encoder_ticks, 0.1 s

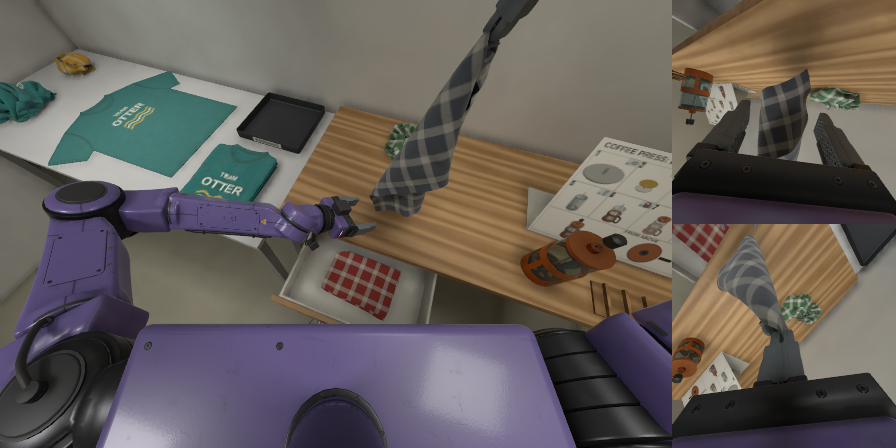R joints 158 40 55 87 91 112 -121, 497 -224 1379, 31 5 -95, 81 51 29, 3. L joints 81 39 73 124 -152 -33 70, 426 -71 993, 40 -76 -52, 89 46 0, 80. Torso joints 824. Base. Head 0 62. Camera 114 0 1522, 47 0 -88, 0 -100 0
3841,2501,2676,3037,3087,3320,674,3,2971,2496,2874,3463,320,1667,2848,80,824,0,0,2048,2049,2754

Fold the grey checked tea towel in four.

3844,2538,2699,2988,3122,3323,618,0,2956,2477,2889,3456,310,1646,2863,80,824,0,0,2048,2049,2754
